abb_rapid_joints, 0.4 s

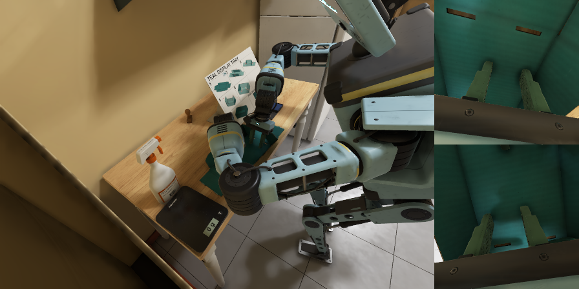R joints 116 15 -100 109 -105 65 25, 418 51 27, 9 28 -96, 95 -30 0, 40. L joints 109 39 -91 103 88 -76 -45, 489 133 16, -6 -20 -98, 95 -31 0, 40. Torso joints 360. Base. Camera 247 677 658, 37 -62 -69, -90 -41 -12
T_ROB_R: MoveAbsJ [116.0,15.2,-100.4,109.3,-104.8,65.0,24.7], vmax, fine, tool0;
T_ROB_R: g_MoveTo 39.9;
T_ROB_L: MoveAbsJ [109.1,38.8,-90.8,102.5,88.1,-75.6,-45.1], vmax, fine, tool0;
T_ROB_L: g_MoveTo 40.1;
Set_torso [359.6];
Set_base [0.0,0.0,0.0];

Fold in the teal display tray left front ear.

T_ROB_R: MoveAbsJ [111.5,18.5,-101.6,111.8,-113.4,58.4,26.4], vmax, fine, tool0;
T_ROB_L: MoveAbsJ [108.4,38.8,-91.0,102.1,87.8,-75.0,-45.7], vmax, fine, tool0;
Set_base [0.1,0.0,0.0];
